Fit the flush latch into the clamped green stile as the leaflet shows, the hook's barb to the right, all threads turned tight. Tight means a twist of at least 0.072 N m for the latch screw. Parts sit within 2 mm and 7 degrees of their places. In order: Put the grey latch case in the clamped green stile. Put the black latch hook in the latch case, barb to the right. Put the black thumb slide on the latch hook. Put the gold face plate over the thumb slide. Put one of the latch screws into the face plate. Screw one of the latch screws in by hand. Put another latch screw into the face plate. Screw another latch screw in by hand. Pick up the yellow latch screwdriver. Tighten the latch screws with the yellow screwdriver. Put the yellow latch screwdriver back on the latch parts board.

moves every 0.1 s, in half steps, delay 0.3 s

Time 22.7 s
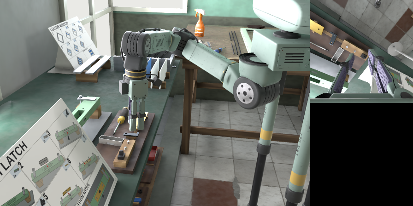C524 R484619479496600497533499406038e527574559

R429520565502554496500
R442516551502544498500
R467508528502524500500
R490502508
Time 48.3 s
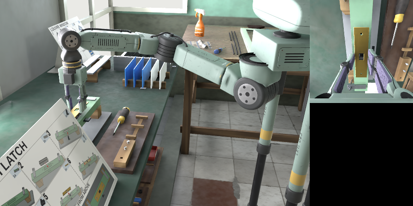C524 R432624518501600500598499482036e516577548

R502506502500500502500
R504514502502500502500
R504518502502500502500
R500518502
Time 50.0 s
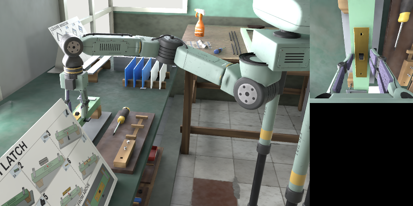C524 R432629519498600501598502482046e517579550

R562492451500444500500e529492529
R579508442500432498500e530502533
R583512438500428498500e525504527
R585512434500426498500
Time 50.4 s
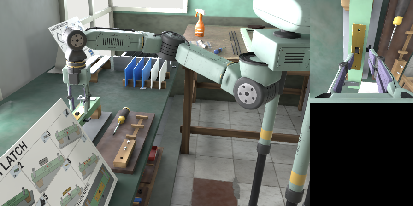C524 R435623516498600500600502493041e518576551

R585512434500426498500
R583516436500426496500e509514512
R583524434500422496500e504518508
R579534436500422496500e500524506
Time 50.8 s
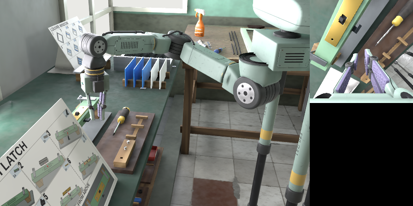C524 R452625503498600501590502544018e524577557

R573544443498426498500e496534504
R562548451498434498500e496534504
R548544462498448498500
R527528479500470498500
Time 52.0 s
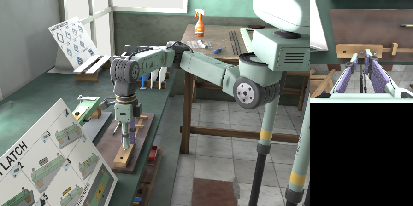C524 R480639481500600500517500598018e524587560

hold
hold
hold
hold
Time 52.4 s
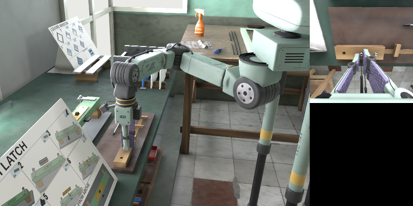C524 R480642481500600499517501598009e525589560

hold
hold
R498478500
R494452502500498500500
R482428509500492500500e498462492
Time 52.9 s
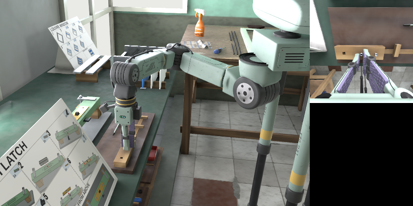C524 R480642481500600499517501598008e525589560

R465420518500486500500e497456488
R441426529500482500500e491458482
R422444536500482500500e491454480
R406468542502482500500e485464475
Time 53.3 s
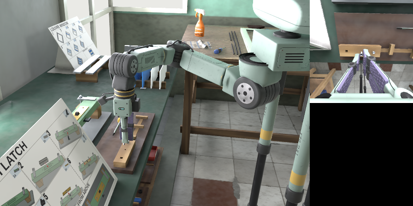C524 R478633482500600499515501599008e524585559

R400490545502482502500e477488473
R396502549502482502500e471504471
R396506549500482502500e466506464
R400506547502482502500
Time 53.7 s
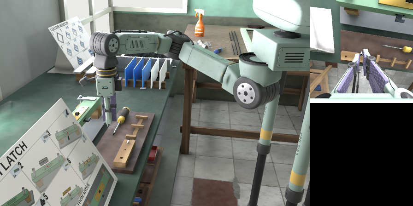C524 R463620489501600499502501600008e522576555

R408510542502484504500
R430518531502488504500
R459524520502494502500
R482518509502498502500
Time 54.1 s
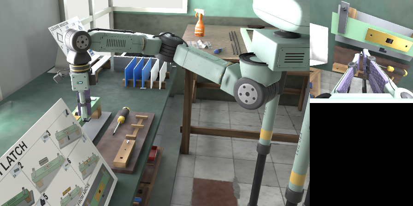C524 R441620499502600499488501599008e515577547

hold
hold
hold
R502500502500482500500
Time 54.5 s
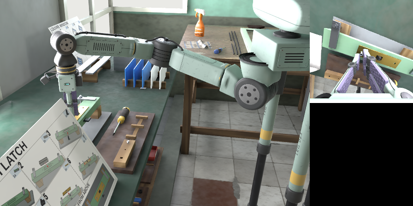C524 R430624504501600500482500598008e510580542

R502502504500468500500e504498504
R502506502500476500500
R500510500
R500512498
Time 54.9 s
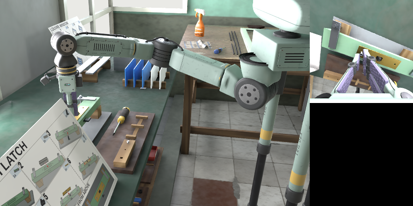C524 R430624504500600500478500597008e511580542

R500510500
R500506500
hold
hold
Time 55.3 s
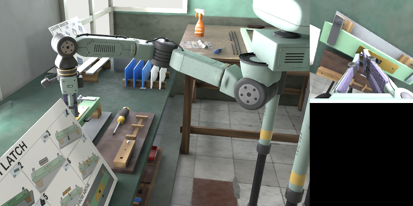C524 R430626504500600500467500595008e511581542

hold
R500504500
R500508500
R500508500
R500506500500508500500
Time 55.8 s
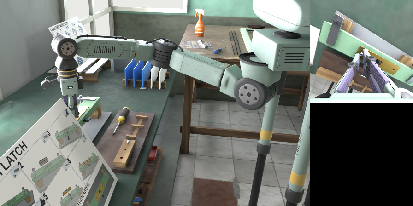C524 R430626504500600500468500595008e511581543

R500502498500546500500
R500502496500588500500e500492498
R498502494500610500500
R498502494500612500500e498492496
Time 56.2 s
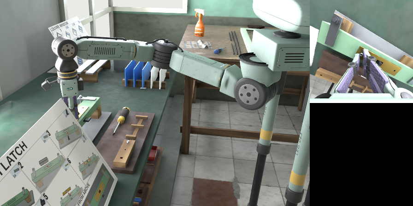C524 R430628504500600500470500595008e511582543

R496502494500612500500
R496502496500614500500e500492496
R494502498500614500500
R494502498500612500500e498492494
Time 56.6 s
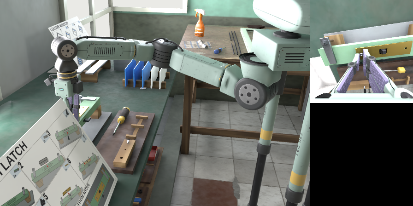C524 R430628503500600500541500591008e511580542

R494502500500614500500
R494502500500614500500e498492494
R494502502500612500500
R494502504500612500500e500490496
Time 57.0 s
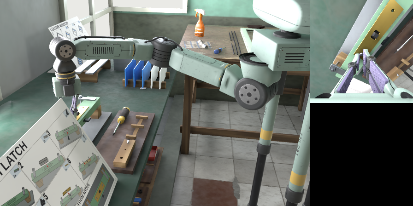C524 R429628502500600500595500530008e510579541

R496502506500612500500
R496502506500612500500e498492496
R498500506500612500500
R498500506500614500500e504490500
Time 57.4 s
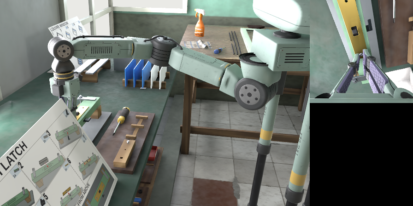C524 R428628502500600500585500448008e510577539

R500500508500614500500
R502500508500612500500e504490502
R504500506500614500500e506486502
R504500506500614500500
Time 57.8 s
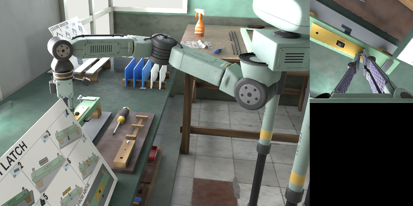C524 R427628503500600500519500402008e510575539

R506500504500614500500e504486502
R506500504500614500500
R506500502500612500500e506482500
R506500502500614500500
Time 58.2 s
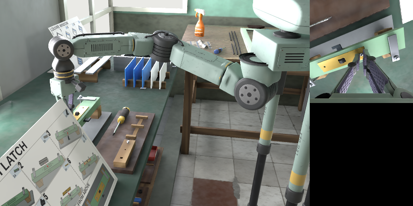C524 R427628505500600500440500420008e511573540

R508500500500614500500e506482500
R506500498500614500500e506480498
R506500496500614500500
R504500496500606500510e504482494
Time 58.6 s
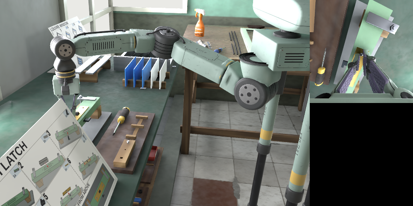C524 R428628506500600500402500481008e512570540

R502500498500568500507
hold
R500502500498504500500
R500500500498492500500
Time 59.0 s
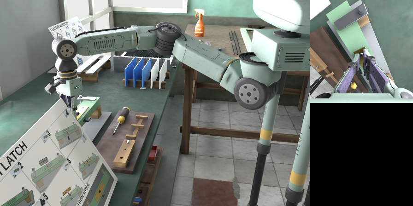C524 R430628505500600500427500568008e514566540

R498498502500452500500
R496498504502412500500e496512502
R494500504500390500500
R494500500500388500500e494516500
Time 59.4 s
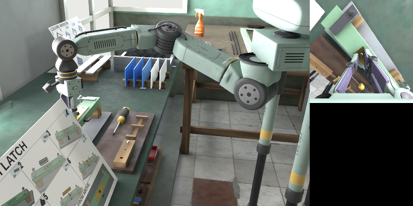C524 R430628505500600500433500574015e514566540

R494502500500388500500
R494498498500386500500e492514498
R494500498500388500500
R494500498502388500500e494512496
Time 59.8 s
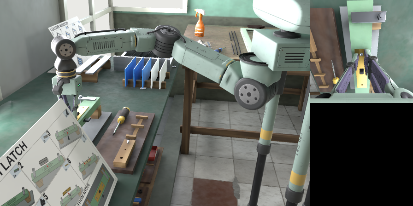C524 R429628506500600500402500520015e513569540

R496502496500386500500
R496500494500388500500e494510496
R498500494500388500500
R498500494500386500500e496508498
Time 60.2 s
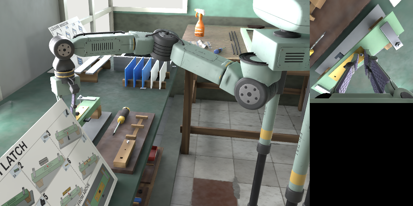C524 R428628505500600500420500440015e511573540

R500502494500386500500
R500500494500384500500e496508498
R502500494500386500500
R504500494500386500500e500506502
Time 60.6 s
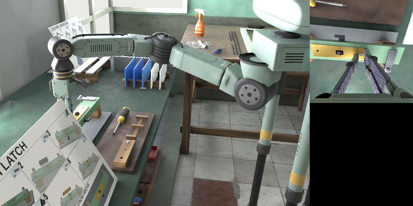C524 R427628504500600500501500400015e510575539

R506500496500386500500
R506500496500386500500e504508506
R506502498500388500500
R506500500500386500500e504504506
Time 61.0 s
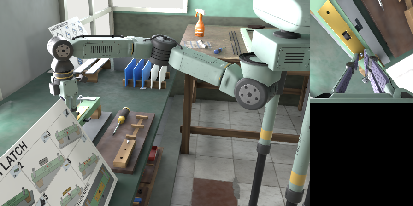C524 R428628503500600500576500435015e510577539

R506498502500388500500
R506500502500386500500e504502506
R506502502500388500500
R504500504500386500500
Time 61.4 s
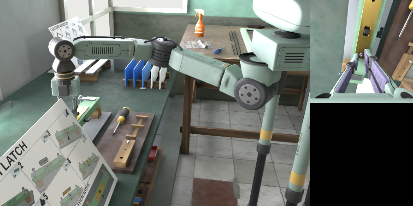C524 R429628502500600500600500502015e510579540

R504500506500388500500e502508506
R504500506500386500500
R502500506500386500500e502504504
R500500506500394500485
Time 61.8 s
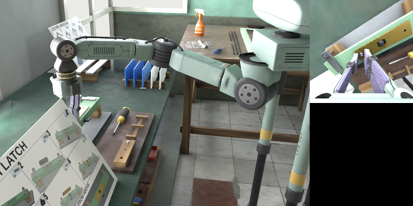C524 R430628503500600500557500582015e510581542

R498500504500432500500
R500500502500476500500
R500500500500496500500
hold
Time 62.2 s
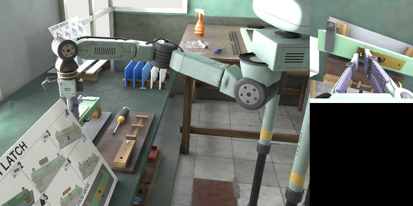C524 R431628504500600500478500598014e511582543

hold
hold
hold
R500500498500546500500e500490498
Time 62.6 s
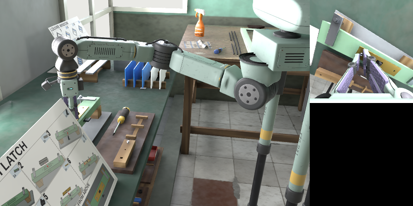C524 R430628504500600500467500594008e511582543

R500502494500594500500
R498502494500610500500e498494496
R498502494500612500500
R496502494500612500500e496494494
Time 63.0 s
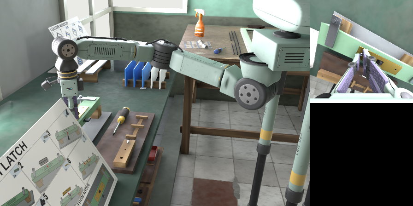C524 R430628504500600500480500598008e511582543

R496502496500616500500
R494502498500614500500e498490494
R494502498500614500500
R494502500500612500500e498492494
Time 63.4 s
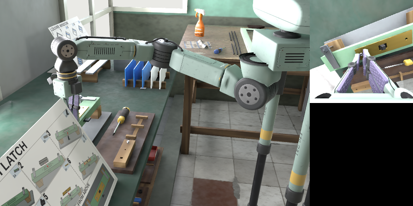C524 R430628503500600500559500581008e510580542

R494502500500616500500
R494502502500616500500e498490494
R494502504500614500500
R496502506500614500500e498490496
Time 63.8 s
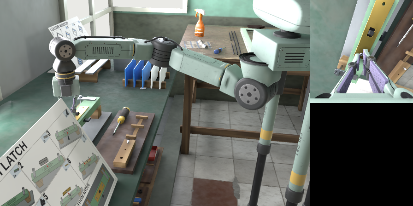C524 R429628502500600500599500511008e510579540

R496502506500612500500
R498502506500612500500e502494500
R498502506500614500500
R500502508500614500500e504486500
